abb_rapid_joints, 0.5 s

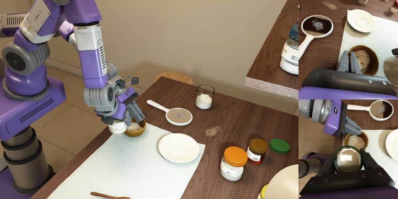R joints 77 17 -19 133 66 43 13, 130 -457 98, 53 11 -84, 21 -98 0, 72. L joints -44 96 31 66 108 -9 18, 240 -482 40, -5 -72 -69, -100 2 5, 8. Torso joints 204. Camera -473 -918 717, 72 40 -57, 49 -87 2
T_ROB_R: MoveAbsJ [76.7,17.0,-18.6,133.2,66.2,42.7,12.7], vmax, fine, tool0;
T_ROB_R: g_MoveTo 71.7;
T_ROB_L: MoveAbsJ [-43.8,95.7,30.6,66.1,108.3,-8.5,17.6], vmax, fine, tool0;
T_ROB_L: g_MoveTo 7.9;
Set_torso [204.0];

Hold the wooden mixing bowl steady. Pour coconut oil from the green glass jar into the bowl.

T_ROB_R: MoveAbsJ [67.8,14.2,-21.8,131.6,50.8,36.0,34.9], vmax, fine, tool0;
T_ROB_R: g_MoveTo 61.5;
T_ROB_L: MoveAbsJ [-43.8,95.8,30.6,66.0,108.3,-8.6,17.5], vmax, fine, tool0;
T_ROB_L: g_MoveTo 0.5;
